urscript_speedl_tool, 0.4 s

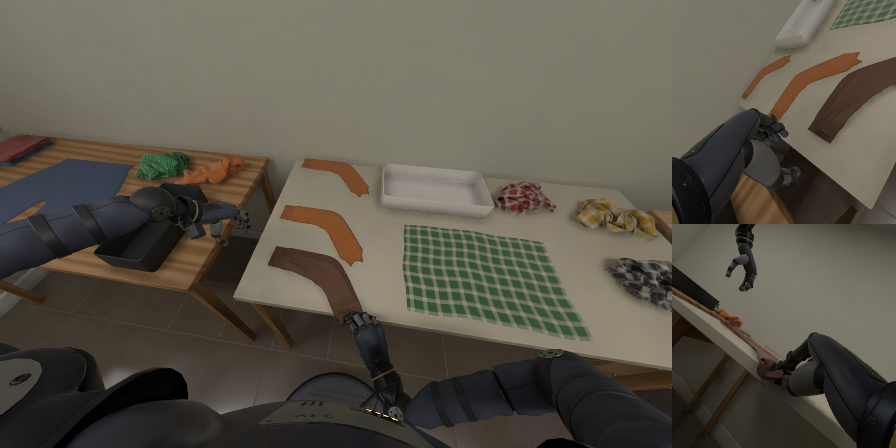R 44 665 198, -30 58 75, -22 -81 54, 0, tips 15 40 125, 22 52 126, 6 54 126, -12 49 121, -28 49 109. L -289 512 389, 0 100 0, -61 0 -79, 50, tips 15 -14 124, 21 -79 126, 4 -79 125, -13 -79 122, -28 -82 109. Base. Head 8 50. Camera 1475, 0 77 64, 100 0 0

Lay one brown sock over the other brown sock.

speedl(in_tool([-0.001, 0.026, -0.016, 0.31, -0.01, -0.01]), a=5) # right
rq_move(255) # right
set_thumb([0.000, 0.000, 0.000]) # right
set_index([0.000, 0.000, 0.000]) # right
set_middle([0.000, 0.000, 0.000]) # right
set_ring([0.000, 0.000, 0.000]) # right
set_little([0.000, 0.000, 0.000]) # right
speedl(in_tool([0.000, 0.000, 0.000, 0.00, 0.00, 0.00]), a=5) # left
rq_move(121) # left
set_thumb([0.000, 0.000, 0.000]) # left
set_index([0.000, 0.000, 0.000]) # left
set_middle([0.000, 0.000, 0.000]) # left
set_ring([0.000, 0.000, 0.000]) # left
set_little([0.000, 0.000, 0.000]) # left
set_base([0.000, 0.000, 0.000])
set_head([0.00, 0.00])
